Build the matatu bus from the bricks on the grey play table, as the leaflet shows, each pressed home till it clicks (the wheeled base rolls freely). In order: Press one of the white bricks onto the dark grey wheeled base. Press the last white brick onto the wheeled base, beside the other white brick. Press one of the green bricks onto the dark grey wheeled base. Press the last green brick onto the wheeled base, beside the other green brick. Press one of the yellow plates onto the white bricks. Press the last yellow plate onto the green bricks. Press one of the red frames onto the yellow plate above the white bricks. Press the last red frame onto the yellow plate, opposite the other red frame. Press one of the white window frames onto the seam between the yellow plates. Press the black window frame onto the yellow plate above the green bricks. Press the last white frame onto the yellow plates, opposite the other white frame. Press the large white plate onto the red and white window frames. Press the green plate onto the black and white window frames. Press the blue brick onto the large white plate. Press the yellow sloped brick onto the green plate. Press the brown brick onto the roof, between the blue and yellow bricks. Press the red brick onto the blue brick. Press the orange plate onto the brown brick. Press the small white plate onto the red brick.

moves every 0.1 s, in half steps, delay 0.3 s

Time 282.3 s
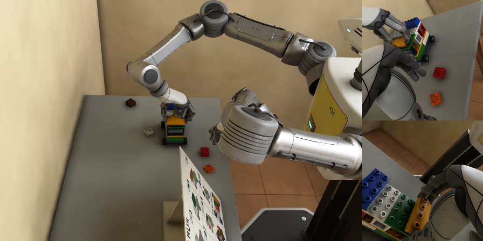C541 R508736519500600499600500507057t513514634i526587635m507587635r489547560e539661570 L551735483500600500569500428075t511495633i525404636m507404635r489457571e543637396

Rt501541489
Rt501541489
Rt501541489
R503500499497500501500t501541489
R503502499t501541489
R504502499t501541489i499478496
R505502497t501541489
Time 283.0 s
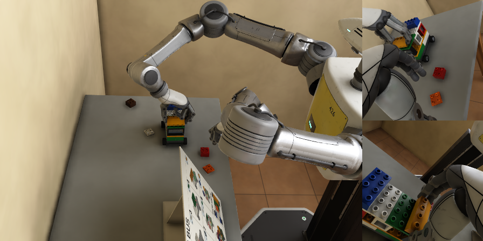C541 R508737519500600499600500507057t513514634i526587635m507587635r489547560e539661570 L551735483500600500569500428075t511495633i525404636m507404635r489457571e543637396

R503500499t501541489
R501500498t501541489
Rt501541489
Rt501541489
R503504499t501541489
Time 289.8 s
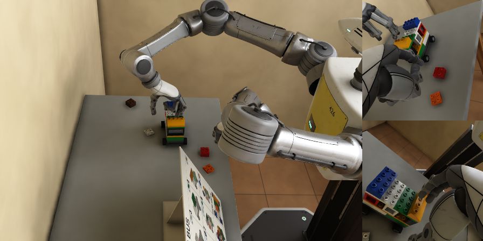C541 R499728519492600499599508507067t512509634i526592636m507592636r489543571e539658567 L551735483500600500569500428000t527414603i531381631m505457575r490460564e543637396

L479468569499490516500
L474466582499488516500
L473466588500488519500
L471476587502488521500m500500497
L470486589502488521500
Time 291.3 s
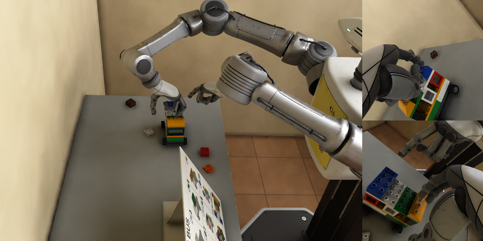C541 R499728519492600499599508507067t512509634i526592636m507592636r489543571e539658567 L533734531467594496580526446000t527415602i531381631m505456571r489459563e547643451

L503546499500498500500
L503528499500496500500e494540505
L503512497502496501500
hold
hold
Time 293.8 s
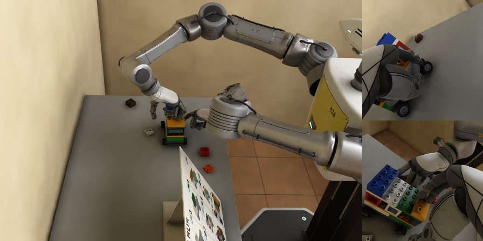C541 R499732519494600506600506508067t512509634i525592635m507593635r489543571e537660563 L529763531465594498581529448000t527415602i531380630m505456570r489459563e541674451

hold
Li499506502
R503498499
R512504502
R522512503498500499500
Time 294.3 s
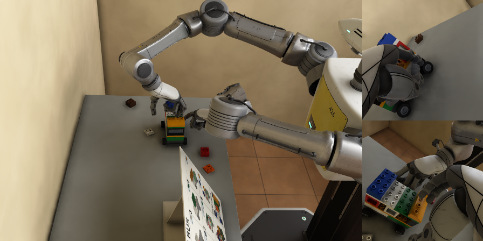C541 R499729519492600505599508508067t512509634i526592635m506592635r489543571e538657564 L529763531465594498580529448000t527415602i532380631m505456570r489459563e541674451

R518522502
R508526500
R503528499
R501526498
R501528498m500501502 Li501505502
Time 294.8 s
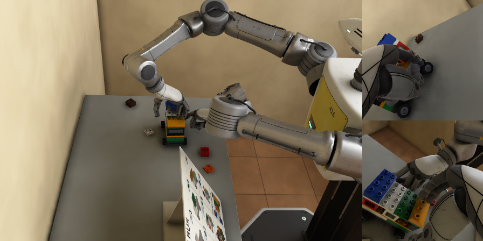C541 R502732520492600505599508508067t512509634i526592635m506592635r489543571e539658567 L529763531465594498580529448000t527415602i531381631m505456570r489459563e541674451

R498520499i500501501
R497492501
R497466501m500503503e508470507
R501464498
Rm500500499
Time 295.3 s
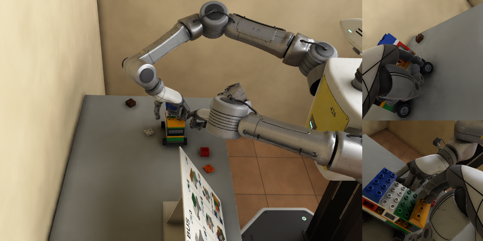C541 R502733519495600505600505508065t512509634i526591635m507590634r489543571e538660565 L529763531465594498581529448000t527415602i530381631m505456570r489459563e541674451

R503494499m500499499
hold
hold
hold
L503492497
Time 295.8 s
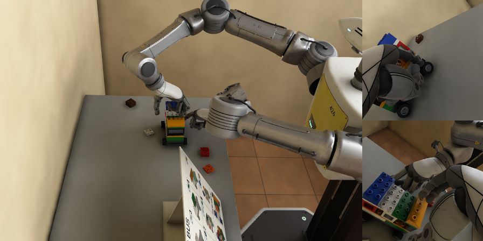C541 R502728520492600505599507508067t512509634i526592636m507593635r489543571e539655566 L529763531465594498581529448000t527415602i531381631m505456570r489459563e541673451

L507480498
L518456502
L527436502i500499499e501464498
L521444500498502499500i500496498e499468491
R503498497 L509460499498506499500
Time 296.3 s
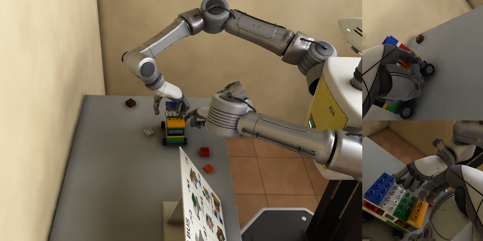C541 R501728520492600504599507508067t512509634i526592636m507592635r489543571e539655566 L530760531466594497581528448000t527415602i531386633m505456570r489459563e541672451

L503454499i500497499
L501442498
L503430499
L506430495
L509438484501500498500
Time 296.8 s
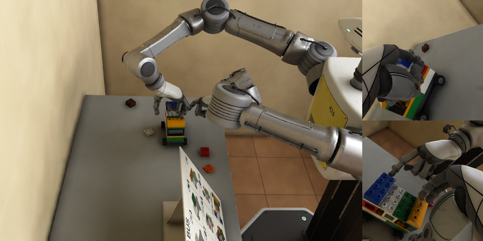C541 R501728519492600505599507508067t512509634i526592636m507592635r489543571e539655566 L533746531466594497579527446000t527415602i531382631m505456570r489459563e541662449

L515450467502500494500
L526468443501500490500
L537486421500500485500e484490430
L543498411501500484500e483500421
L544506407501498484500e485504420
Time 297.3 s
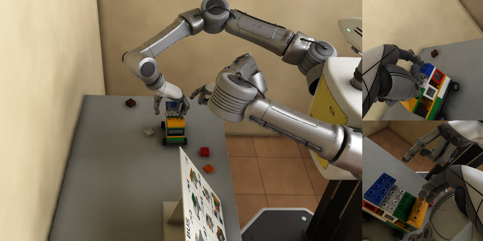C541 R502728520492600504599507508067t512509634i526592636m507592635r489543571e539655566 L535730527468595498580526446000t527415602i531381631m505456570r489459563e541650443

L546516407499498483500e487508421
L545526409499500483500
L543530411500500481500
L543534411500500481500
L542532413499500483500
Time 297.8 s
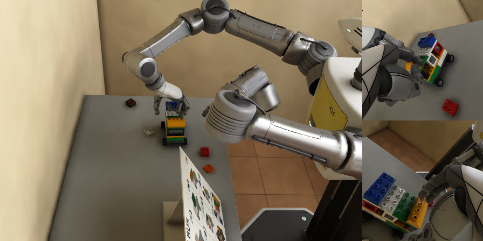C541 R502728519492600505599507508067t512509634i526592636m507592635r489543571e539655567 L546731505481598499583516446000t527415602i531381631m505456570r489459563e538649423

L540528420498500485500
L531522441500500487500
L521516460500498492500
L510508480499498496500
hold
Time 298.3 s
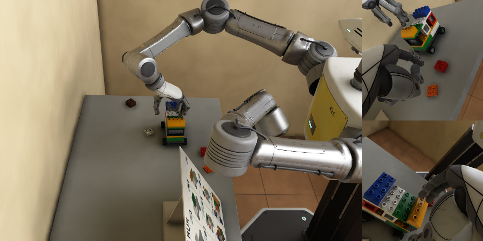C541 R502728519492600505599507508067t512509634i526592636m507592635r489543571e539655567 L558740481497600500584503446000t527415602i531381631m505456570r489459563e537654402

hold
hold
hold
hold
R506498506500494500500t501504500i500497500m500496500
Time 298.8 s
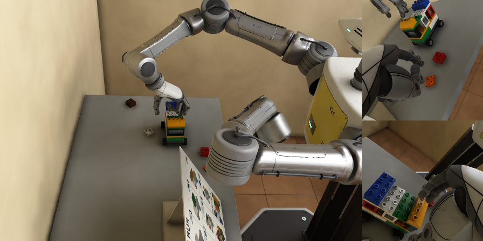C541 R502728520492600505599507508067t512509634i526592636m507592635r489543571e539655567 L559741477500600500584500447000t527415602i531381631m505456570r489459563e537656397

R510498516500488500500t501506500i500496500m500495500
R516498530501478498500i500495500m500495500
R520498542503470497500t501505501i500495500m500495500
R521500546503466499500t500503500i500498500m500498500
R522500549503464499500t501513499i499494500m500493499r500500498
R524498549503464497500t500500499i500499500m500499500r500501500
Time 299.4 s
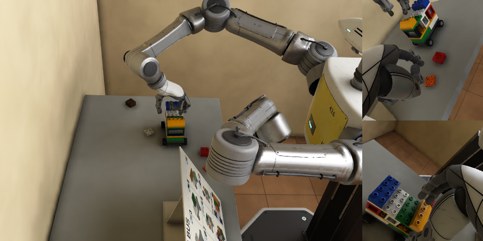C541 R503728522492600504599507514059t513513634i526589636m507589635r489543571e540654569 L559741477500600500584500447000t527415602i531381631m505456570r489459563e537656397

R524498549503464497500t500498500i500499500r500500501
R524498549503462497500r500500501
R522498549503462497500
R515498547503464497500
R505498544503464497500
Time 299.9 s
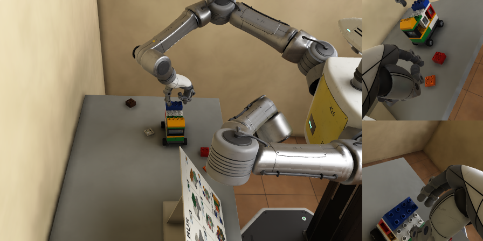C541 R508729535493600503589505546046t514521633i525584636m507583635r489544571e545651577 L559741477500600500584500446000t527415602i531381631m505456570r489459563e537656397

R487500536503464497500
R470500528503464499500
R459498525503462499500
R453496523503462499500e493492487
R452498521501464498500e493494487
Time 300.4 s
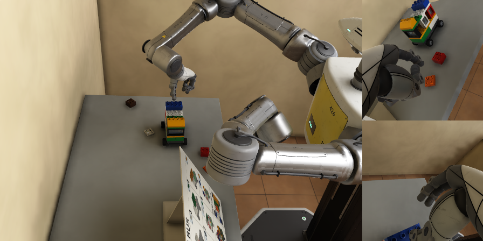C541 R511729549495600503565501576051t513517634i526584636m507584635r489544571e550648584 L560741477500600500584500447000t527415602i531381631m505456570r489459563e537656397

R450498520500464500500e495496490
R451500522502462501500
R453502523502462501500
R456510520502464501500
R456518520500464500500
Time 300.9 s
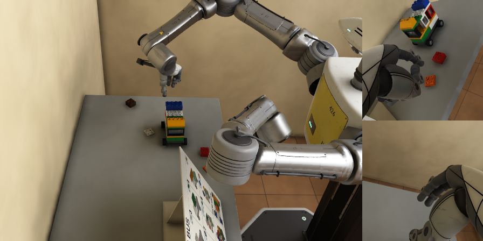C541 R498729556497600502535500594051t513517634i526584636m507584635r489544571e550646582 L559741477500600500584500447000t527415602i531381631m505456570r489459563e537656397

R459526519500462500500
R461530517500462500500
R462530515499462502500
R461532517499464502500
R463532518500464500500
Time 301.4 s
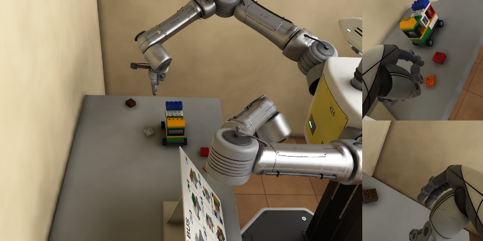C541 R486734563498600501500499600051t513517634i526584636m507584635r489544571e550648583 L559741477500600500584500446000t527415602i531381631m505456570r489459563e537656397

R461532517500462500500
R462534515499462502500
R462532515499464502500
R463532518499464502500
R461532517497462501500
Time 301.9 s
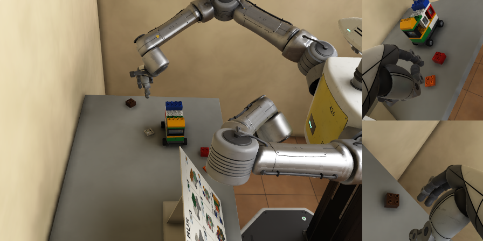C541 R475743568500600501465499594051t513517634i526584636m507584635r489544571e550653585 L559741477500600500584500447000t527415602i531381631m505456570r489459563e537656397

R466534515497466501500
R471532512499470502500
R479526508499480502500
R489518503497490501500
R496508499
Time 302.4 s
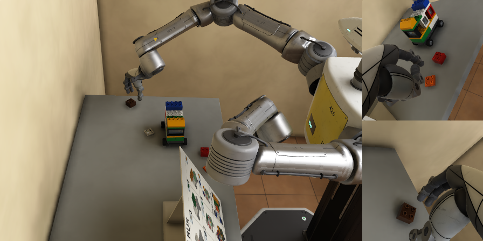C541 R465752573501600500436500577051t513517634i526584636m507584635r489544571e550659588 L559741477500600500584500447000t527415602i531381631m505456570r489459563e537656397

R501500498499498502500
hold
hold
R501510498t500502500i500498500m500498500
R501522496499502502500t501505500i500495500m500495500
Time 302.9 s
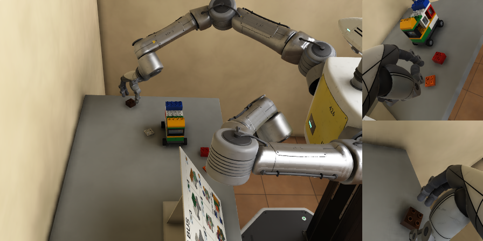C541 R461757575500600500428500569051t513517634i526584636m507584635r489544571e550663588 L559741477500600500584500447000t527415602i531381631m505456570r489459563e537656397

R501524496i500495500m500495500
R503516499t501504500i500494500m500495500
R503508499t501503500i500494500m500495500
R503502499t500503500i500494500m500495500
Rt500503501i500494500m500495500
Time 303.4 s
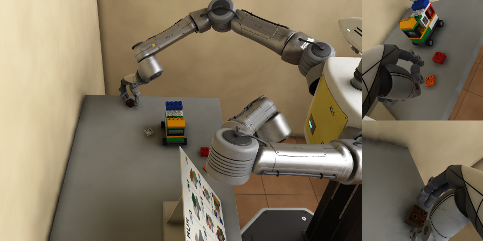C541 R461761574500600499428500570043t514521634i526580636m507580635r489544571e549665587 L559741477500600500584500447000t527415602i531381631m505456570r489459563e537656397

R503498499t500503501i500494500m500495500
Rt501504500i500494500m500495500
Rt501506500i500494500m500495500
Rt500503499i500498499m500499499
Rt501516496i499493497m500494497r500500499
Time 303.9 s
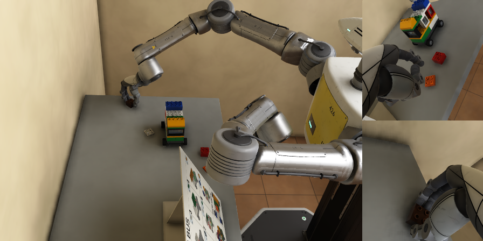C541 R461763574499600500429500570031t514525635i526572636m507573635r489544571e549666587 L559741477500600500584500446000t527415602i531381631m505456570r489459563e537656397

Rt503530490i498487495m500488494r500500497
Rt504539485i497481493m499483492
Rt504537486m499483493r500500497
Rt504536486r500500497
R503494499t504536486r500500497
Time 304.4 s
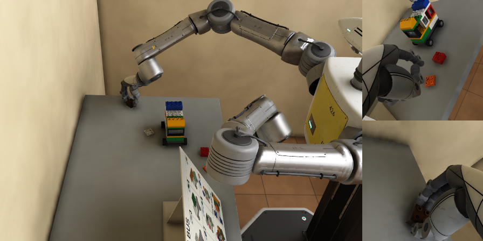C541 R461763574499600500429500570026t515527634i526569635m507570635r489544570e549666587 L559741477500600500584500447000t527415602i531381631m505456570r489459563e537656397

R503486499t504536486r500500497
R503472497500498500500t504536486r500501497
R512454489500494500500t504536486r500501497
R523436480500488500500t504536486r500501497e519456514
R536426465500480500500t504536486
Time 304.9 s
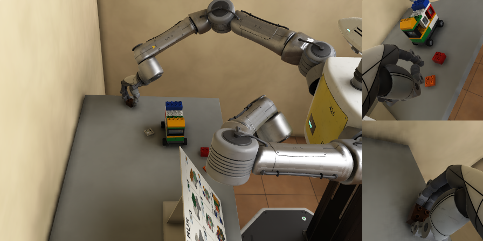C541 R461762574499600500428500570025t515528634i526569635m507570635r489544565e549666587 L559741477500600500584500447000t527415602i531381631m505456570r489459563e537656397

R548424452500472500500t504536486r500501498
R555424444500468500500t504536486
R560426441501466498500t503536486r500501499
R561430439501466498500t503536486r500501499
R563438438499466497500t503536486
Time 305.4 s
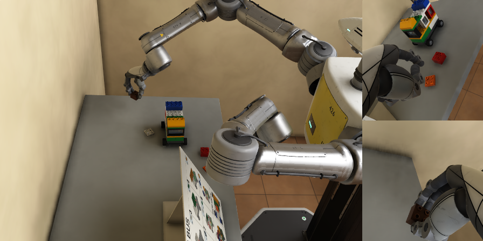C541 R467748569499600500421499561025t515528634i526569635m507570635r489545562e556654593 L559741477500600500584500446000t527415602i531381631m505456570r489459563e537656397

R567454433498466499500t503536486
R573472428498466499500t503536486
R576488425499466497500t503536486e515484505
R576496423501466498500t503536486
R573500426500468500500t503536486
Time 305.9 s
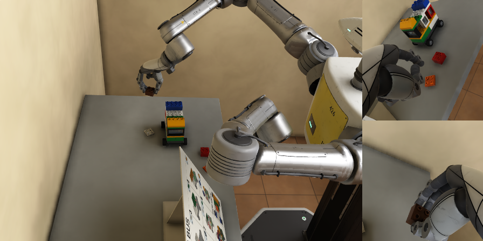C541 R484729551499600499405499531025t515528634i526569635m507570635r489546560e567643600 L559741477500600500584500446000t527415602i531381631m505456570r489459563e537656397

R564504434498472499500t503536486
R548508454499480497500t503536486
R529508473499488497500t503536486
R512504487t503536486
Rt503536486
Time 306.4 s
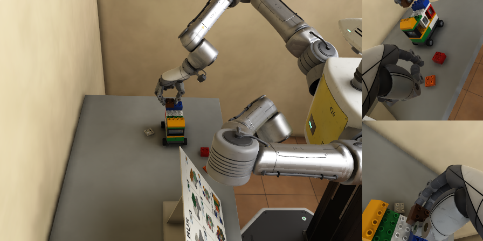C541 R503728532498600499400498501025t515528634i526569635m507570635r489546560e570641601 L559741477500600500584500446000t527415602i531381631m505456570r489459563e538656397

Rt503536486
Rt503536486
Rt503536486
R503502499t503536486
R503510499t503536486
R503518497500498500500t503536486
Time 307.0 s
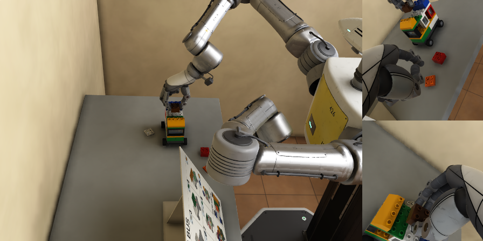C541 R507730529500600498400500496025t515528634i526569635m507570635r489546560e569641601 L559741477500600500584500447000t527415602i531381631m505456570r489459563e537656397

R503522497t503535486
R503520499t503535486
R503512499t503535486
R503504499t503535486
Rt503535486
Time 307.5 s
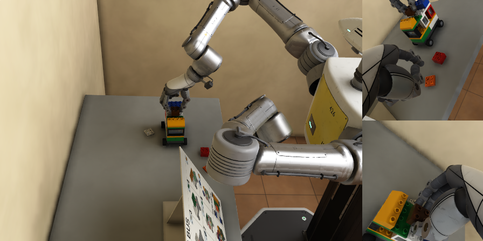C541 R507734529500600498400500495025t515528634i526569635m507570635r489546560e568643600 L559741477500600500584500447000t527415602i531381631m505456570r489459563e537656397

Rt503535486
Rt503535486
Rt503535486
R501500498500498500500t503535486
R503502499t502535486
R503502499t502535486
R503502499t502535486
R503502499t502535486
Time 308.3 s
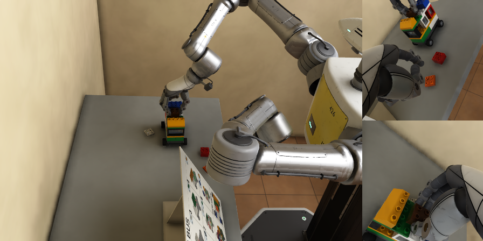C541 R507736529500600498400500495025t515528634i526569635m507570635r489546560e567644600 L559741477500600500584500447000t527415602i531381631m505456570r489459563e537656397

Rt502535486
Rt502535486
R499500497t502535486
R501500498t502535486
R503500499t502535487
R503506499t502535487
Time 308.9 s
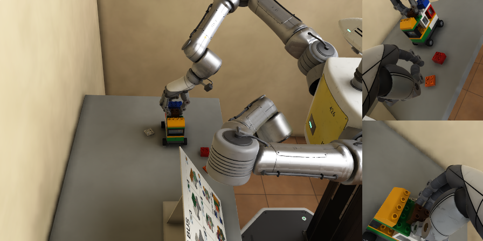C541 R507736529500600498400500494025t515528634i526569635m507570635r489546560e567644600 L559741477500600500584500447000t527415602i531381631m505456570r489459563e537656397

R503510499t502535487
R503514499t502535487
R503520499t502535487
Rt504536486
Rt504536486
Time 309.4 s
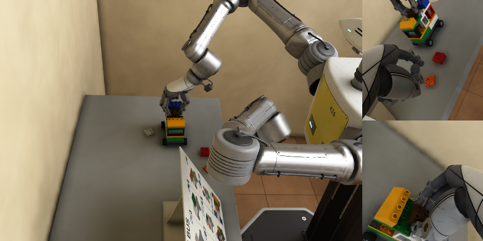C541 R507737529500600498400499494025t515528634i526569635m507570635r489546560e567645600 L560741477500600500584500447000t527415602i531381631m505456570r489459563e537656397

R502508501t504536486e494498494
R502500501t504536486
Rt504536486
R503500499t504536486
Rt504536486
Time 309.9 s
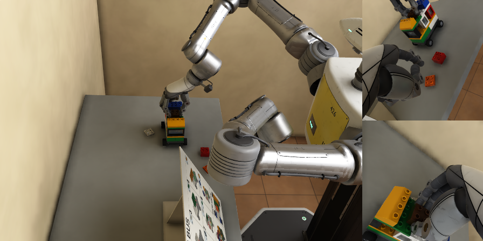C541 R507737529500600498400500494025t515528634i526569635m507570635r489546560e567644600 L560741477500600500584500447000t527415602i531381631m505456570r489459563e537656397

Rt504536486
Rt504536486
Rt504536486
Rt503528491i498486496m499487495
Rt501510498i499495499m500496499
